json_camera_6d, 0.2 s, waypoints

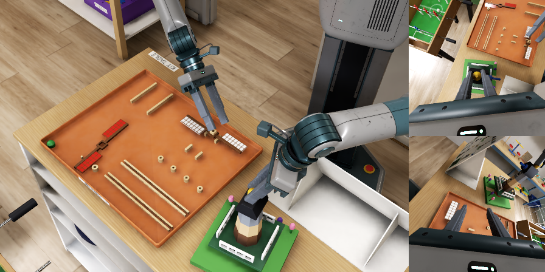R 38 -38 1467, 40 92 7, -55 30 -78, 61. L 111 129 1152, -40 51 77, 25 -74 62, 25. Base. Camera 2042, 1 -64 -77
{"right": {"position": [0.038, -0.038, 1.467], "rotation": [0.735, -0.272, -0.621, -0.550, 0.297, -0.781], "gripper": 0.061}, "left": {"position": [0.111, 0.129, 1.152], "rotation": [-0.881, -0.442, -0.167, 0.254, -0.741, 0.621], "gripper": 0.025}, "base": [0.000, 0.000, 0.000]}

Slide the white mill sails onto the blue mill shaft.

{"right": {"position": [0.028, -0.045, 1.485], "rotation": [0.706, -0.220, -0.673, -0.580, 0.366, -0.728], "gripper": 0.061}, "left": {"position": [0.111, 0.129, 1.153], "rotation": [-0.881, -0.443, -0.167, 0.256, -0.743, 0.619], "gripper": 0.014}, "base": [0.000, 0.000, 0.000]}
